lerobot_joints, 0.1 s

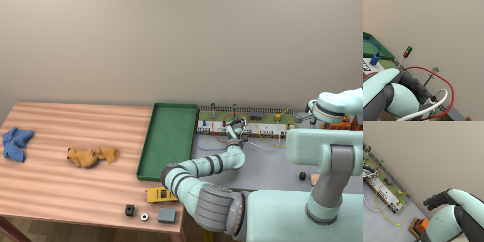R joints 124 52 -90 127 -128 93 -104, 403 -40 327, 0 0 -100, 100 0 0, 81, tips 13 -10 103, 18 89 104, 3 90 105. L joints 44 42 -71 87 120 66 -1, 603 171 72, 79 -59 -17, -60 -80 0, 7, tips 12 -30 104, 17 -49 105, 4 -50 105. Torso joints 275. Camera -347 192 1236, 62 16 -77, 11 -99 -11
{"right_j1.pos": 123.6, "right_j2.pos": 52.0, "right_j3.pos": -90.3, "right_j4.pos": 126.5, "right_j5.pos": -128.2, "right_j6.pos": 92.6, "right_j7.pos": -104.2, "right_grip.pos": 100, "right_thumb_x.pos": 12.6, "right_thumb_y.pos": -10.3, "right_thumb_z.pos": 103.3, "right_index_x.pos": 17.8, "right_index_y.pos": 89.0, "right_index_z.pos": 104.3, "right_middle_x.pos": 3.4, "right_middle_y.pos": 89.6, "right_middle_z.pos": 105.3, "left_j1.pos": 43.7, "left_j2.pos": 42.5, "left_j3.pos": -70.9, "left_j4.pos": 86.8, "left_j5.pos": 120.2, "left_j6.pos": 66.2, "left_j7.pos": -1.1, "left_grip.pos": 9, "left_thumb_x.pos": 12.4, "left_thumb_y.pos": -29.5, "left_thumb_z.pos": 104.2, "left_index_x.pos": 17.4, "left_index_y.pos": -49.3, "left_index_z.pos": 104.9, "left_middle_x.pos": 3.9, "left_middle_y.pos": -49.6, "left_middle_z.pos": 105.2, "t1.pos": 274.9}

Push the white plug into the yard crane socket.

{"right_j1.pos": 123.6, "right_j2.pos": 52.0, "right_j3.pos": -90.3, "right_j4.pos": 126.5, "right_j5.pos": -128.2, "right_j6.pos": 92.6, "right_j7.pos": -104.2, "right_grip.pos": 100, "right_thumb_x.pos": 12.6, "right_thumb_y.pos": -10.3, "right_thumb_z.pos": 103.3, "right_index_x.pos": 17.8, "right_index_y.pos": 89.0, "right_index_z.pos": 104.3, "right_middle_x.pos": 3.4, "right_middle_y.pos": 89.6, "right_middle_z.pos": 105.3, "left_j1.pos": 43.8, "left_j2.pos": 42.3, "left_j3.pos": -70.9, "left_j4.pos": 86.7, "left_j5.pos": 120.4, "left_j6.pos": 66.3, "left_j7.pos": -1.5, "left_grip.pos": 0, "left_thumb_x.pos": 14.2, "left_thumb_y.pos": -42.0, "left_thumb_z.pos": 100.1, "left_index_x.pos": 16.7, "left_index_y.pos": -42.2, "left_index_z.pos": 102.7, "left_middle_x.pos": 3.3, "left_middle_y.pos": -44.5, "left_middle_z.pos": 103.5, "t1.pos": 274.9}
